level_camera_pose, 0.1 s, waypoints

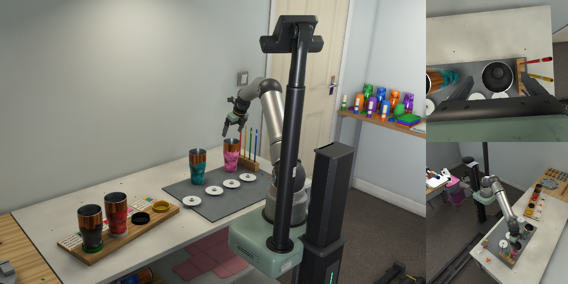R 117 758 2007, -22 94 26, 76 0 65, 101. Base. Camera 986, 1 38 93, 100 -2 0
R529690752478594526576500565101 B500500500

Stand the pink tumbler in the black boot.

R529698752 B500501500
